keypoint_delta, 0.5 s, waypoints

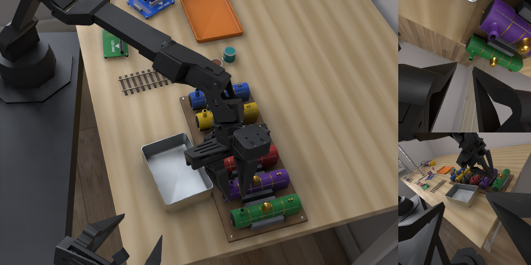R -61 669 259, 42 36 83, 88 6 -48, 66. L 100 733 359, 22 76 -61, 90 9 44, 26. Camera 836, 4 83 55, 100 -5 0

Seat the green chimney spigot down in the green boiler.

R500500500500501499500500500 L415476515536507558572505530
